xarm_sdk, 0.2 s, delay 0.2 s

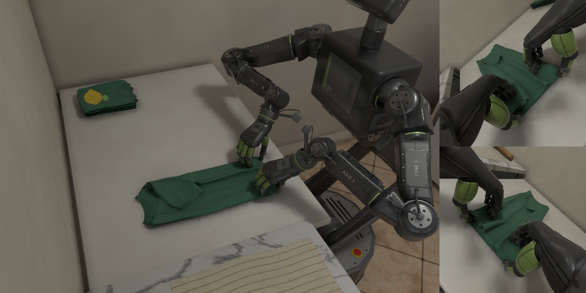R 380 5 19, 4 15 -99, 94 33 9, 41, tips 15 19 124, 21 75 125, 4 74 125, -13 75 122, -28 76 109. L 384 118 18, 4 -15 -99, -94 34 -9, 40, tips 15 -19 124, 21 -74 125, 4 -74 125, -13 -75 121, -27 -77 109. Base. Camera 867 820 899, -30 -69 -66, -92 38 2
right.set_servo_cartesian([380.2, 5.2, 18.9, 175.0, -7.2, 110.0])
right.set_gripper_position(361)
right.move_thumb(15.0, 18.8, 124.2)
right.move_index(21.2, 74.8, 125.2)
right.move_middle(4.0, 74.4, 125.2)
right.move_ring(-12.8, 74.8, 121.5)
right.move_little(-27.6, 76.4, 109.2)
left.set_servo_cartesian([384.4, 118.1, 17.5, -174.9, -7.2, -110.6])
left.set_gripper_position(354)
left.move_thumb(14.9, -19.2, 124.2)
left.move_index(20.6, -74.1, 125.1)
left.move_middle(3.8, -74.2, 125.0)
left.move_ring(-12.7, -74.6, 121.3)
left.move_little(-27.5, -76.9, 109.3)
base.move(0.0, 0.0, 0.0)

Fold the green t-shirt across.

right.set_servo_cartesian([379.5, 4.9, 13.4, 175.1, -7.2, 110.0])
right.set_gripper_position(313)
right.move_thumb(15.1, 24.1, 124.1)
right.move_index(21.2, 70.8, 125.2)
right.move_middle(4.0, 69.4, 125.2)
right.move_ring(-12.8, 69.8, 121.5)
right.move_little(-27.7, 71.4, 109.2)
left.set_servo_cartesian([383.7, 117.8, 13.0, -175.2, -7.3, -110.5])
left.set_gripper_position(314)
left.move_thumb(14.7, -23.4, 124.1)
left.move_index(20.6, -70.1, 125.1)
left.move_middle(3.7, -69.5, 125.0)
left.move_ring(-12.7, -69.6, 121.3)
left.move_little(-27.5, -72.9, 109.3)
base.move(0.2, -0.1, 0.0)
